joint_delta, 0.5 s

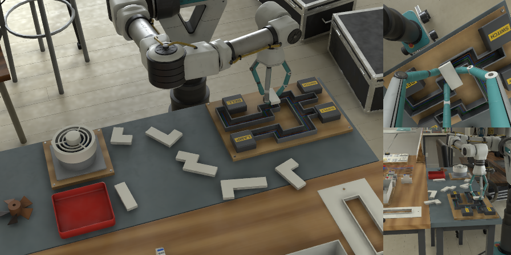R joints 103 -1 -91 105 -84 86 -106, 302 177 55, -1 3 -100, 85 53 1, 38, tips 0 -24 199, 25 14 200, -21 11 199. Torso joints 277. Camera 1679 -414 1372, -69 17 -70, 27 96 -3

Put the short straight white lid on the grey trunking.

R490500490499489493498485t500502500i493496498m504500499
